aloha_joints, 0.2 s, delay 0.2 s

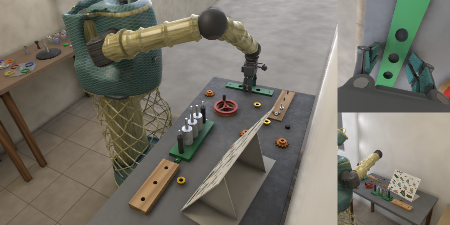R joints 106 -12 56 88 -69 -55 -93, 612 313 23, 1 0 -100, 2 -100 0, 72. Torso joints 646. Base. Camera 982 -1028 862, -47 65 -59, 85 52 -10
[1.858, -0.202, 0.981, 1.530, -1.206, -0.964, -1.628, 0.65, 0.646, 0.000, 0.000, 0.000]

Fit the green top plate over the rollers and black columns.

[1.856, -0.203, 0.979, 1.528, -1.206, -0.962, -1.628, 0.29, 0.646, 0.000, 0.000, 0.000]
